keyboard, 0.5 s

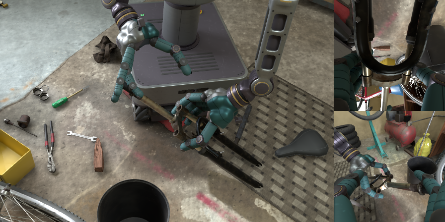R 43 885 889, 51 39 -77, -85 10 -52, 162, tips 0 -97 232, 37 164 207, 0 93 235, -37 168 203. L 145 1100 842, -65 76 -3, 4 -1 -100, 111, tips 0 75 232, 37 -61 234, 0 -64 234, -37 -74 234. Camera 1402, 5 76 65, 100 -7 0

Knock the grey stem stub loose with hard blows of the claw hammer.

R> a1 f4 w2 i1 q1 j2 z36 thumb 0 -12 0 middle 0 19 -1 ring 0 -3 3 L> x15
